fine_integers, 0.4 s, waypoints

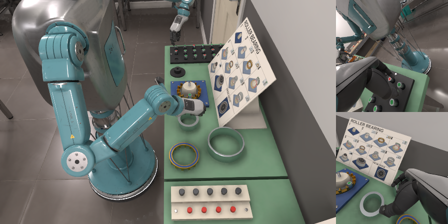R 419 -225 976, 0 42 -91, 100 0 0, 42, tips 15 7 124, 15 86 125, 7 44 74. L 379 361 912, 0 0 -100, 50 86 0, 19, tips 15 -23 125, 16 -70 126, 6 -44 75. Base. Camera 357 -808 1637, -3 67 -75, 100 0 -4
41901,-22524,97574,-19770,-19817,-4435,4237,1484,730,12433,1480,8566,12533,658,4369,7421,37865,36070,91223,8176,30298,-9,1927,1495,-2275,12452,1562,-7030,12587,648,-4375,7451,0,0,0

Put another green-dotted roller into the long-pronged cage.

41801,-22582,97611,-19753,-19790,-4440,4231,1480,740,12434,1473,8585,12532,660,4385,7365,37814,35962,88671,8198,30299,-14,1964,1478,-2288,12452,1555,-7041,12585,646,-4375,7462,13,-68,-1
